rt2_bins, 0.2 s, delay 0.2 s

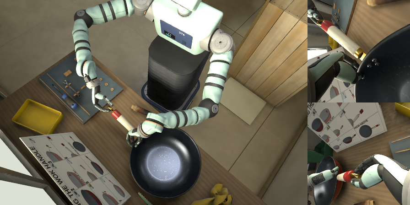R 638 -47 149, -7 98 -16, 68 -7 -73, 16, tips 12 25 105, 18 53 105, 4 55 105. L 701 138 82, 46 28 -84, -11 96 26, 0, tips 12 -34 103, 18 -43 105, 3 -43 103. Base. Camera 905 305 1070, -39 -20 -90, -55 83 6

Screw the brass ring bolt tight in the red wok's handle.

0 127 119 131 124 98 140 206 128 128 128 128 128 128 128 128 128 128 128 128 128 128 128 254 128 128 128 128 128 128 128 128 128 128 128 128
